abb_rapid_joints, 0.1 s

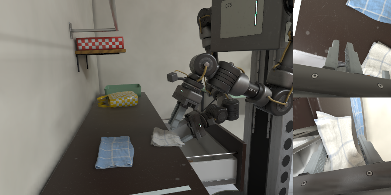R joints -2 -6 -62 77 68 -12 -80, 440 -30 823, 93 -12 -34, 33 -11 94, 60. L joints 13 -8 -9 108 -18 -94 13, 546 114 940, 45 -15 -88, -24 -97 4, 14. Torso joints 860. Base. Camera 896 662 1162, -42 -89 -20, -90 43 -4
T_ROB_R: MoveAbsJ [-2.4,-5.6,-61.7,77.3,67.9,-12.1,-79.6], vmax, fine, tool0;
T_ROB_R: g_MoveTo 59.6;
T_ROB_L: MoveAbsJ [13.0,-8.0,-8.6,107.7,-18.3,-94.4,13.3], vmax, fine, tool0;
T_ROB_L: g_MoveTo 13.5;
Set_torso [860.0];
Set_base [0.0,0.0,0.0];

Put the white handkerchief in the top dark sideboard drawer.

T_ROB_R: MoveAbsJ [-2.5,-5.4,-61.9,79.0,68.4,-12.6,-81.0], vmax, fine, tool0;
